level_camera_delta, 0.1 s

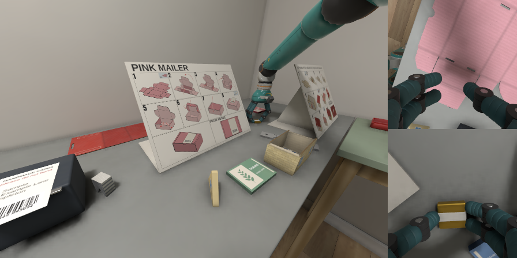R 317 232 613, -1 100 2, -100 0 -7, 30, tips 0 -24 145, 12 23 146, -12 23 147. L -384 77 -120, 0 100 0, -86 0 52, 25, tips 0 22 145, 12 -20 146, -12 -21 147. Base. Head -46 25. Camera 1049, 0 42 91, 100 0 0

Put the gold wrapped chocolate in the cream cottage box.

R500481500500500500485t500510497i500493498m500493498 L500500500500500500501t500500501i500500500m500500500 B500500500
